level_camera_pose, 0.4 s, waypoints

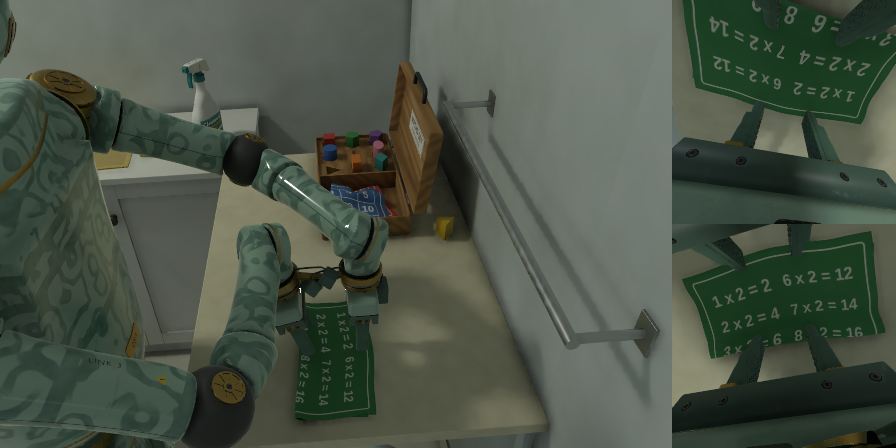R -78 748 670, 25 97 2, 8 0 -100, 52. L 17 747 675, -1 100 -1, -7 1 100, 48. Base. Camera 805, -2 60 80, 100 4 0
R481687417525597502508500400052 L504687419499600499493501600048 B500500500

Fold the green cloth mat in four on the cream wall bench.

R481695417525597503510500400052 L504695419499600499492501600048
